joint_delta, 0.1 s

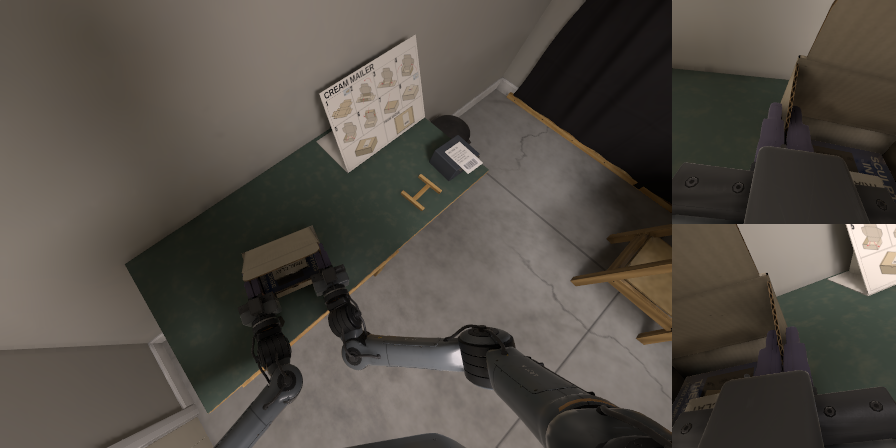R joints 17 14 -92 75 69 -13 35, 448 10 124, 97 22 -10, 22 -98 -4, 6. L joints -18 15 -46 92 65 6 20, 396 208 128, 95 29 -10, 30 -95 4, 7. Torso joints 756. Base. Head -8 68. Camera 216 -8 884, 37 -5 -93, -14 -99 0

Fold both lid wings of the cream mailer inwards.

R495491499476510523510494 L503490500471507529517493 B500500500
